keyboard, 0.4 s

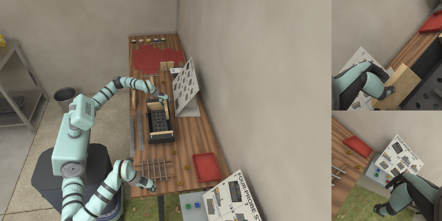R -86 976 424, 0 100 0, 98 0 -22, 31, tips 13 9 104, 13 69 105, 5 37 62. L -3 1007 1036, 13 99 2, -99 13 -7, 14, tips 13 -27 103, 17 -54 105, 3 -54 105. Base. Camera 2026, 0 72 70, 100 0 0

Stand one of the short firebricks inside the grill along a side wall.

L> d1 f40 w1 l2 x14
